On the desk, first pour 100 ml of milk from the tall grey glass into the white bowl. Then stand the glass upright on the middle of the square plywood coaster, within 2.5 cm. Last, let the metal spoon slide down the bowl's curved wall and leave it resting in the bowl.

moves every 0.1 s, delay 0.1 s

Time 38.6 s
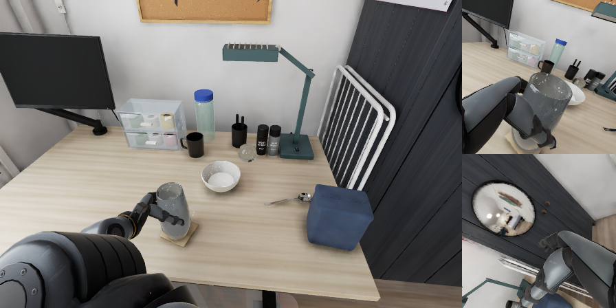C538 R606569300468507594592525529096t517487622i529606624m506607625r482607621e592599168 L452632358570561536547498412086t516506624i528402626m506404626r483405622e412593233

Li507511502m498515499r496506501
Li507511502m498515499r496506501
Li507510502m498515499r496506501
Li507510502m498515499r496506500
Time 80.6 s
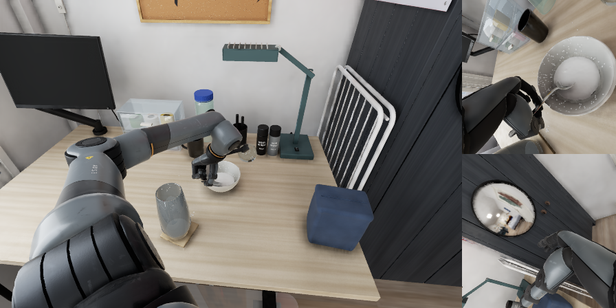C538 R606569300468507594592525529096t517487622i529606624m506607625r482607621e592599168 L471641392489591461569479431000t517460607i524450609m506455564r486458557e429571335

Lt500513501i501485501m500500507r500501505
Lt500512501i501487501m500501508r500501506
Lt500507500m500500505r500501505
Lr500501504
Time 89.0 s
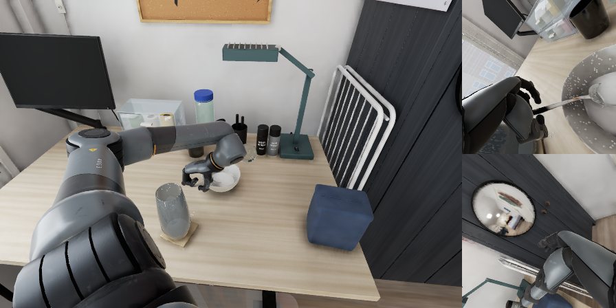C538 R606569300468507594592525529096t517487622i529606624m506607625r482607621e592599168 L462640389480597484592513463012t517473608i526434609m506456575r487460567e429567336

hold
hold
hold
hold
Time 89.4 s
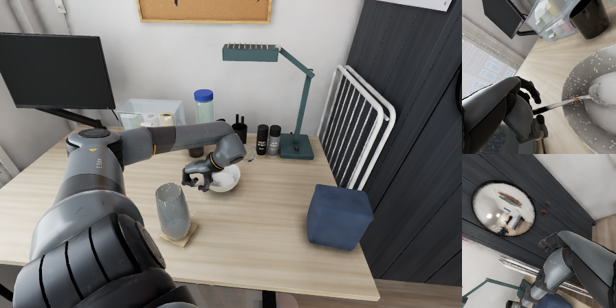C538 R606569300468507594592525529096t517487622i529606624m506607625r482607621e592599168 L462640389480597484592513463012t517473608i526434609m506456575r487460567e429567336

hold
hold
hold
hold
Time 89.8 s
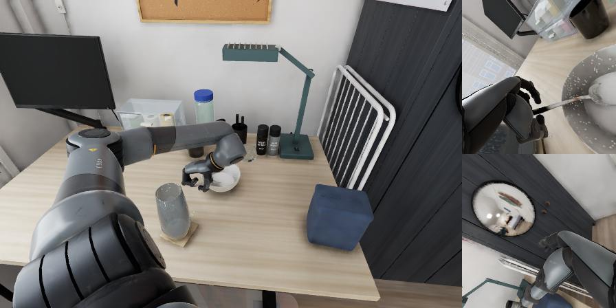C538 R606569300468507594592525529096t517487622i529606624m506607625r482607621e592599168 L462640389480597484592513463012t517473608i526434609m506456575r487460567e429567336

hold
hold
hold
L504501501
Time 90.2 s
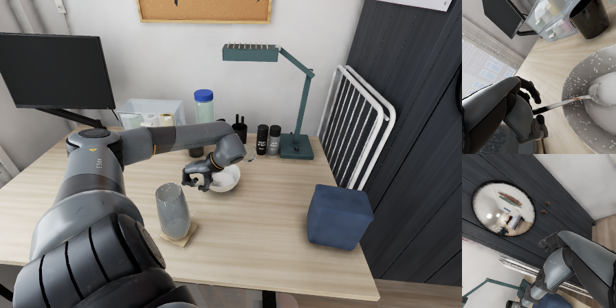C538 R606569300468507594592525529096t517487622i529606624m506607625r482607621e592599168 L462640389480597484592513463012t517473608i526434609m506456575r487460567e429567336

L506500502t500497500i500503500
L505500501t500498499i500502499
L502501500t500496498i500504498m500500497r500500498
Lt501496498i500504498r500500497
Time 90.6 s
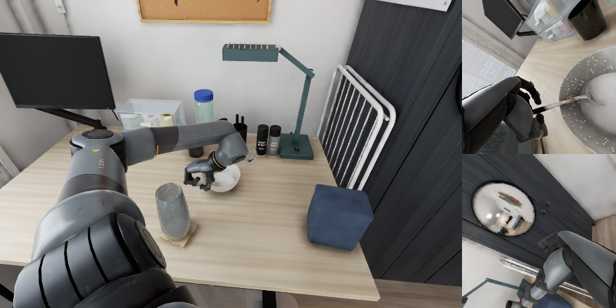C538 R606569300468507594592525529096t517487622i529606624m506607625r482607621e592599168 L464640389480597484592513463008t517471607i525436609m506456575r487460567e431568336

Lt500497499m500500497r500500497
Lt500502501i500498501m500500502r500500502
Lt500501501i500500501m500500502r500500502
Lt500501502i500500502m500500503r500500502
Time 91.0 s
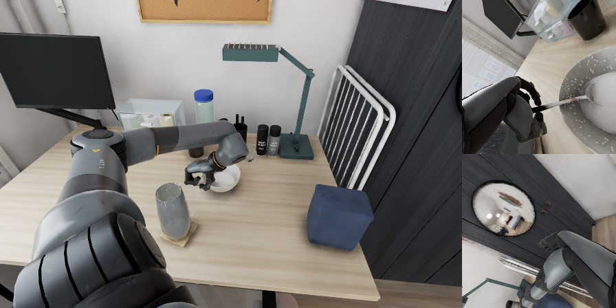C538 R606569300468507594592525529096t517487622i529606624m506607625r482607621e592599168 L464640389480597484592513463006t518469606i525438608m506456573r487460565e431568337

Lt500496501i500504501m500500501r500500501
Lt500495500i500504500
Li500505500
Lt500497500i500505500
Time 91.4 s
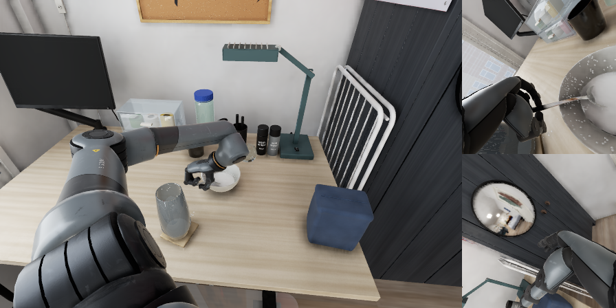C538 R606569300468507594592525529096t517487622i529606624m506607625r482607621e592599168 L464640389480597484592513463001t518466608i525442609m506456575r487460567e431568337

Lt500501499i500501499
Lt500498498i500502497m500500498r500500498
Lt501497498i500503497m500500497r500500497
L501499500499501501500t501495498m500500497r500500497
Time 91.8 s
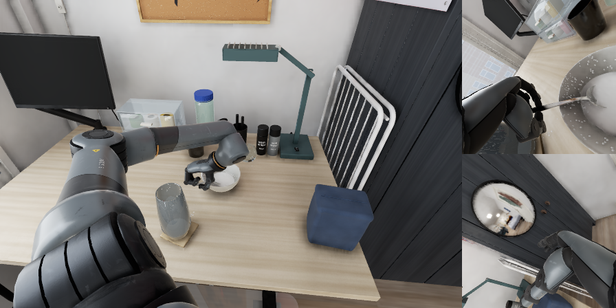C538 R606569300468507594592525529096t517487622i529606624m506607625r482607621e592599168 L464640389480597484592513463000t517466607i525443608m506456574r487460566e431568336

L501497501497501502500i500503499m500500497r500500497e506496504
L502494501494501504500m500500497r500500497
L502492501491502506500m500500497r500500497e514494508
L503491501490502507500i500504499m500500497r500500497e515493508
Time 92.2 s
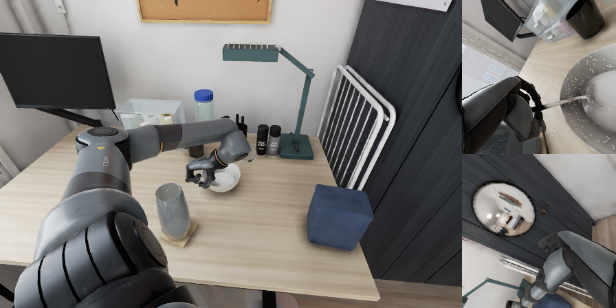C538 R606569300468507594592525529096t517487622i529606624m506607625r482607621e592599168 L465638389476594478591514461000t518465607i525444608m506456570r487460562e433567338

L503488502491502507500m500500497r500500497e514493507
L502487498491503506500t500496499m500500497e514486508
L499486494491504506500i500503499m500500497r500499498e511478507
L497485492493504505500t500496499e507475505
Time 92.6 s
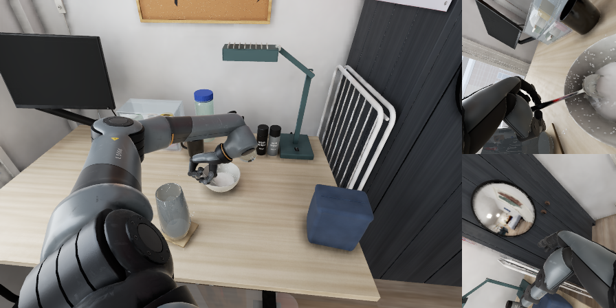C538 R606569300468507594592525529096t517487622i529606624m506607625r482607621e592599168 L465633388466588466588517455000t518464606i525446608m506456566r487460558e439563341

L497485491495503504500i500503499m500499498r500499499e503477503
L497489493497502502500t500496499r500499499e500484500
L498494496498501501500r500499499e499492500
L499498498i500503499r500499499e500496500
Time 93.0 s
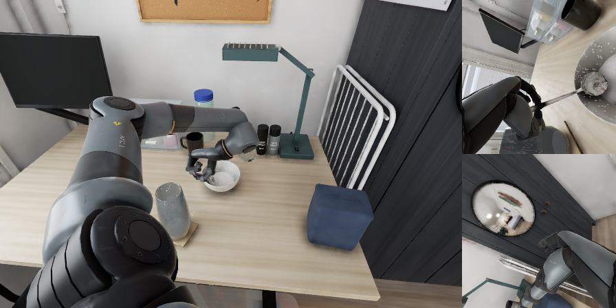C538 R606569300468507594592525529096t517487622i529606624m506607625r482607621e592599168 L464627385460583462585518450000t517463607i524447608m506455563r487458557e441554343

Lt501496498
hold
L500501500
Lt501496498
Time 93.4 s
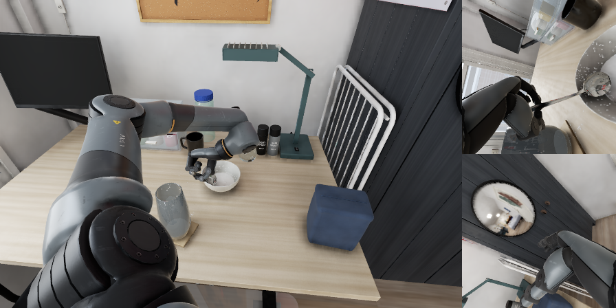C538 R606569300468507594592525529096t517487622i529606624m506607625r482607621e592599168 L464626385460583461585518450000t517462607i524448608m506455563r486457556e441553342

hold
hold
hold
hold
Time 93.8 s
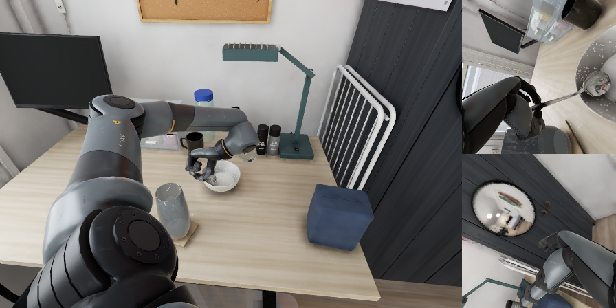C538 R606569300468507594592525529096t517487622i529606624m506607625r482607621e592599168 L464626385460583461585518450000t517462607i524448608m506455563r486457556e441553342

hold
hold
hold
hold
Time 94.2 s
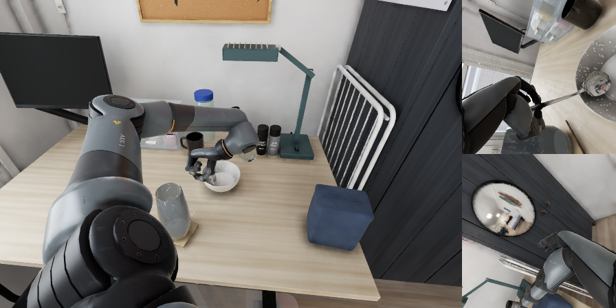C538 R606569300468507594592525529096t517487622i529606624m506607625r482607621e592599168 L464626385460583461585518450000t517462607i524448608m506455563r486457556e441553342

hold
hold
hold
hold
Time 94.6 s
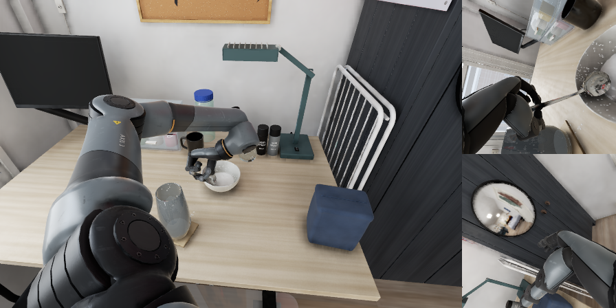C538 R606569300468507594592525529096t517487622i529606624m506607625r482607621e592599168 L464626385460583461585518450000t517462607i524448608m506455563r486457556e441553342

hold
hold
hold
hold
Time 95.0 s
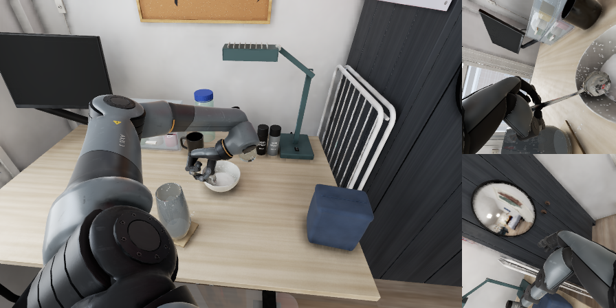C538 R606569300468507594592525529096t517487622i529606624m506607625r482607621e592599168 L464626385460583461585518450000t517462607i524448608m506455563r486457556e441553342

hold
hold
hold
Lt500496498
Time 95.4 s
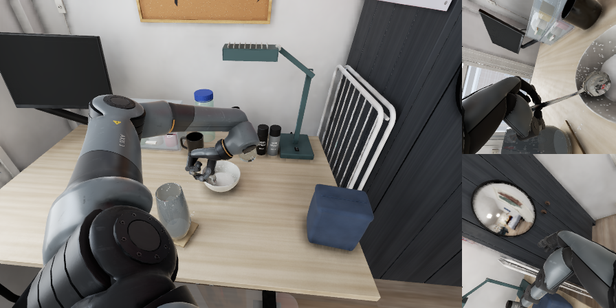C538 R606569300468507594592525529096t517487622i529606624m506607625r482607621e592599168 L464626385460583461585518450000t517462607i524448608m506455563r486457556e441553342

hold
hold
hold
hold
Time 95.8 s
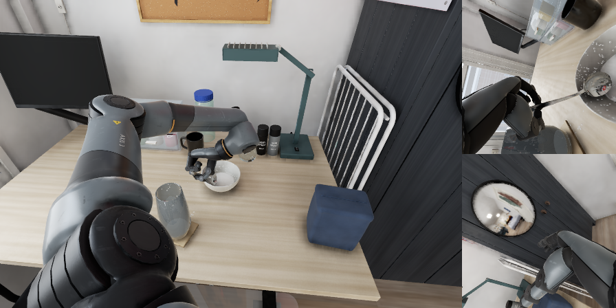C538 R606569300468507594592525529096t517487622i529606624m506607625r482607621e592599168 L464626385460583461585518450000t517462607i524448608m506455563r486457556e441553342

hold
hold
hold
hold
